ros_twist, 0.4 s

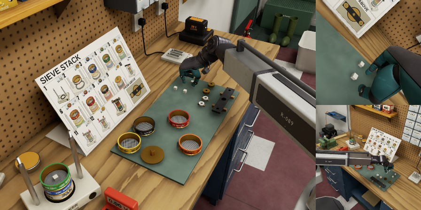R 680 -359 61, 1 -14 -99, 99 15 -1, 10, tips 15 27 122, 15 68 123, 6 36 87, -8 31 78, -18 32 71. Base. Camera 166 541 794, 46 -62 -64, -80 -60 0

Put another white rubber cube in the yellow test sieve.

twist: {linear: {x: 0.017, y: 0.024, z: -0.043}, angular: {x: 0.00, y: 0.00, z: -0.07}}
gripper: {position: 0.010}
thumb: {thumb_x: 0.000, thumb_y: 0.000, thumb_z: 0.000}
index: {index_x: 0.000, index_y: 0.000, index_z: 0.000}
middle: {middle_x: 0.000, middle_y: 0.000, middle_z: 0.000}
ring: {ring_x: 0.000, ring_y: 0.000, ring_z: 0.000}
little: {little_x: 0.000, little_y: 0.000, little_z: 0.000}
cmd_vel: {linear: {x: 0.000, y: 0.000}, angular: {z: 0.000}}
